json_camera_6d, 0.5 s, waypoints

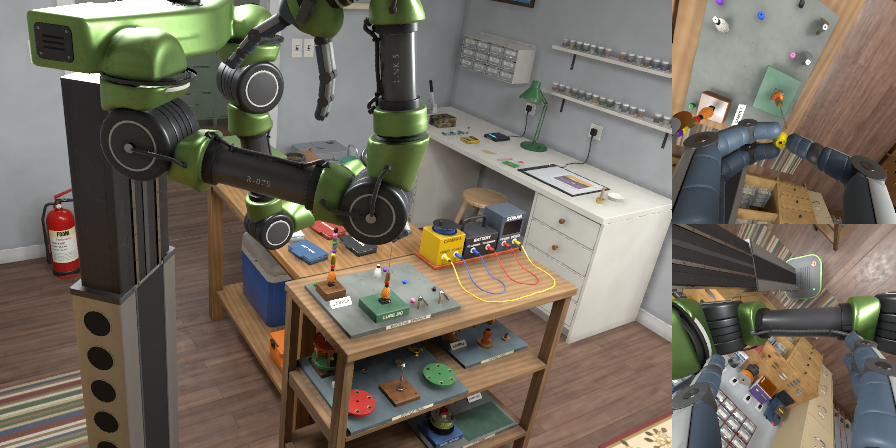R -82 -204 877, -43 78 45, 87 49 0, 126, tips 0 -75 145, 12 74 147, -12 74 147. L 155 50 1705, 1 93 37, 76 23 -61, 4, tips 0 10 129, 12 -11 130, -12 -11 130. Base. Camera 1884, 8 -90 -44
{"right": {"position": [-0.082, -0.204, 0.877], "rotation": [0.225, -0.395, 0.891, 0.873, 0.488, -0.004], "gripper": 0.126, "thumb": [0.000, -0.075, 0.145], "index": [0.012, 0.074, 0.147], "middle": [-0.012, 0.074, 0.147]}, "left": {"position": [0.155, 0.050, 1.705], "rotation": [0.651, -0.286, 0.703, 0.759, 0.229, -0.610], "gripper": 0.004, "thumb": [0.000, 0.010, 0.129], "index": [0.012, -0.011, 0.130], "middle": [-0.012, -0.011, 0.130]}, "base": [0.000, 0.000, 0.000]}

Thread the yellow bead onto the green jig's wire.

{"right": {"position": [-0.082, -0.204, 0.878], "rotation": [0.225, -0.395, 0.891, 0.873, 0.488, -0.004], "gripper": 0.126, "thumb": [0.000, -0.075, 0.146], "index": [0.012, 0.074, 0.147], "middle": [-0.012, 0.074, 0.147]}, "left": {"position": [0.162, 0.056, 1.705], "rotation": [0.651, -0.281, 0.706, 0.759, 0.257, -0.598], "gripper": 0.000, "thumb": [0.000, 0.008, 0.128], "index": [0.012, -0.010, 0.130], "middle": [-0.012, -0.009, 0.129]}, "base": [0.000, 0.000, 0.000]}
